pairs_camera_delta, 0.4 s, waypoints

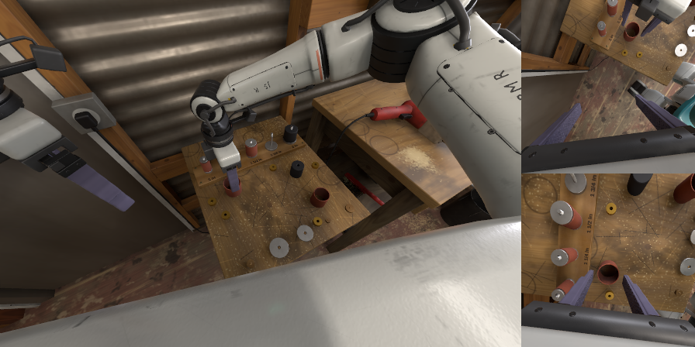R -94 14 540, 0 58 82, 45 73 -52, 69. L -307 26 331, 0 58 82, 88 39 -27, 128. Base. Head -12 55. Camera 1275, 0 -57 -82

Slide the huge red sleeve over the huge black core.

R: position x=+1 y=+22 z=+31 | head pan=-0.1 tilt=+0.0
